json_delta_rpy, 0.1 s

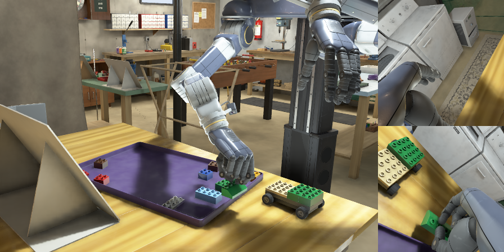R 455 233 1046, 12 4 -99, -25 97 1, 0, tips 17 35 106, 19 54 108, 6 45 63, -10 41 57, -22 42 51. L 405 402 1299, 15 -7 -99, -39 -92 1, 96, tips 15 12 123, 21 -106 124, 4 -106 125, -13 -107 122, -28 -104 102. Base. Camera 1008 854 1426, -54 -80 -27, -83 56 1

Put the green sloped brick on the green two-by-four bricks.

{"right": {"position": {"x": -16.6, "y": 9.4, "z": 2.5}, "rotation": {"roll": -0.1, "pitch": -0.1, "yaw": -0.7}}}
